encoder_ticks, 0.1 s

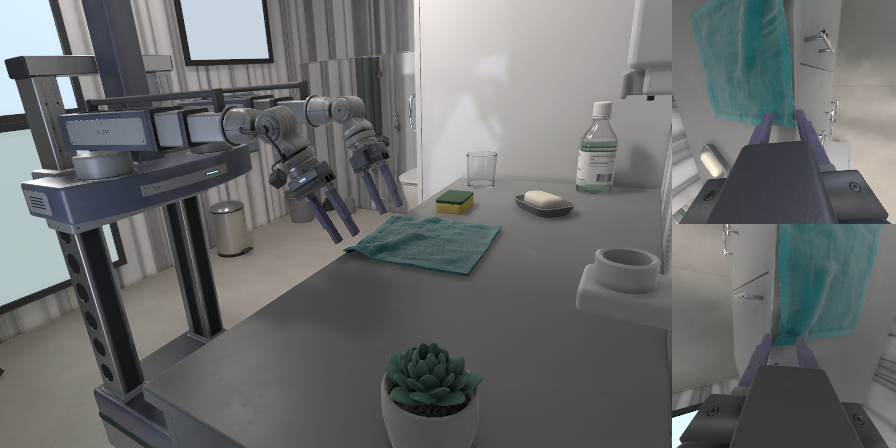R joints -5 65 74 5 -61 -86, 699 -89 901, 47 12 -87, 88 -3 47, 35. L joints -4 58 81 6 -62 -88, 699 101 901, 47 -13 -87, -88 -3 -47, 35. Torso joints 620. Camera 1125 -721 1183, -54 77 -32, 83 55 -8
1986,65,74,2107,1351,1067,35,2002,58,81,2120,1347,1052,35,620

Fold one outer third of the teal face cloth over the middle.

1986,70,79,2106,1327,1070,35,2000,61,85,2111,1327,1063,35,620
